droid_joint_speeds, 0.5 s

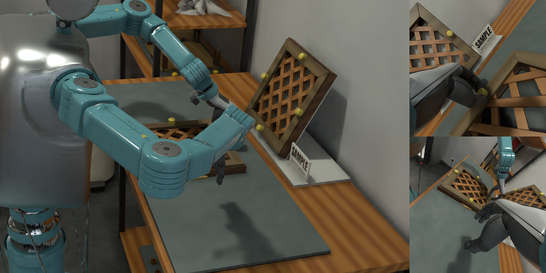R joints 92 78 -85 119 107 -56 -36, 435 -268 135, 0 0 -100, 35 94 0, 60, tips 15 9 124, 24 84 125, 6 84 125. L joints 104 19 -112 90 55 -49 70, 596 30 62, 0 0 -100, -94 34 0, 14, tips 15 -33 125, 24 -63 125, 7 -61 125. Torso joints 220. Base. Camera -177 -1454 965, 38 79 -48, 92 -39 8

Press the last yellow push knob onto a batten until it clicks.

[0.00, 0.00, 0.00, -0.01, 0.00, 0.00, 0.00, 0.37, 0.000, 0.000, 0.000, 0.000, 0.000, 0.000, 0.000, 0.000, 0.000, -0.03, -0.01, 0.00, -0.02, -0.03, 0.01, 0.01, 1.00, 0.006, -0.030, -0.017, -0.002, 0.015, -0.006, -0.002, 0.013, -0.007, 0.000, 0.000, 0.000, 0.000]
